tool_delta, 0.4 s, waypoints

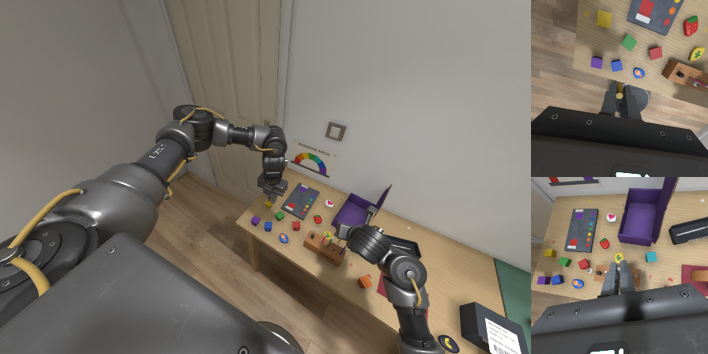R 298 589 327, 19 77 62, 95 1 -30, 5. L 26 595 470, 0 100 0, 87 0 -50, 12. Base. Camera 827, 0 70 71, 100 0 0

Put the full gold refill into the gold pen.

R539459471499500500501 L500499500500500500495 B500500500
